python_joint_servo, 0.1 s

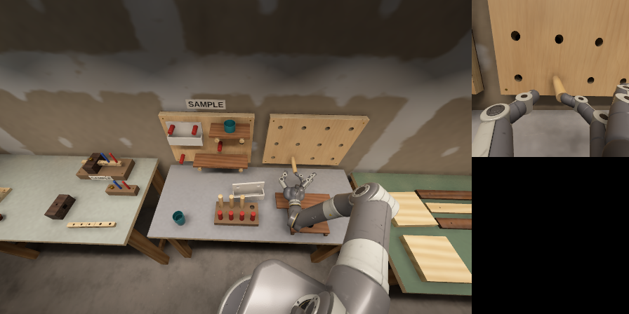R joints 12 93 22 97 0 -104 99, 701 186 154, 93 38 2, 38 -93 0, 39, tips 0 -33 176, 30 121 160, 0 29 173, -30 122 159. Torso joints 950. Base. Head 28 50. Camera 0 188 1046, 57 30 -76, 47 -88 0
arm.servo_j([0.215, 1.617, 0.390, 1.687, -0.006, -1.811, 1.719])
arm.gripper.move(0.039)
arm.move_thumb(0.000, -0.033, 0.176)
arm.move_index(0.030, 0.121, 0.160)
arm.move_middle(0.000, 0.029, 0.173)
arm.move_ring(-0.030, 0.122, 0.159)
torso.move(0.950)
base.move(0.000, 0.000, 0.000)
head.move(0.488, 0.874)

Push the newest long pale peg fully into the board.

arm.servo_j([0.183, 1.606, 0.371, 1.636, -0.050, -1.748, 1.751])
arm.gripper.move(0.048)
arm.move_index(0.030, 0.124, 0.157)
arm.move_middle(0.000, 0.037, 0.184)
arm.move_ring(-0.030, 0.125, 0.156)
base.move(0.000, 0.000, 0.001)
